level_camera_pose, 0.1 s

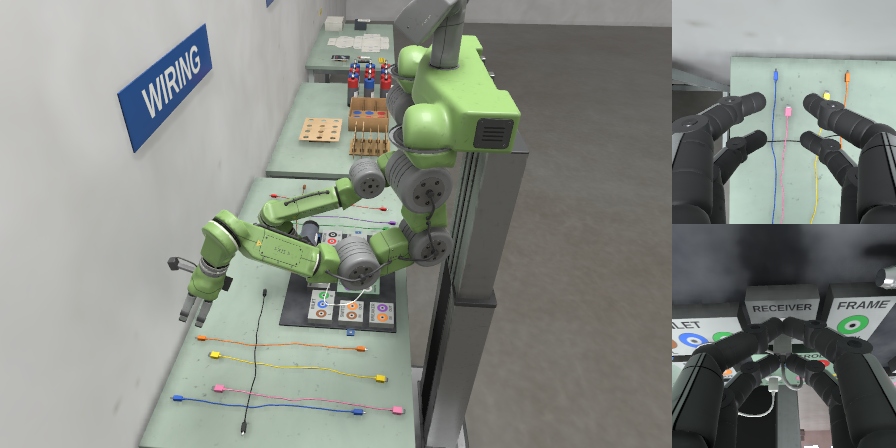R -75 1054 1175, 47 88 -3, 9 -1 100, 0, tips 18 -7 146, 18 6 146, -18 9 147, -18 -12 147. L -322 802 757, -41 91 3, 8 0 100, 29, tips 18 23 147, 18 -23 147, -18 -23 147, -18 23 147. Base. Camera 1925, 0 59 81, 100 0 0
R481764544547588497509499600000t500500500i500500500m500500500r500500500 L420700439459591503508500600029t500500500i500500500m500500500r500500500 B500500500

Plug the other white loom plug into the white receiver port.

Rt500502499i500497498m500493497r500507497 L420701439459591503508500600029
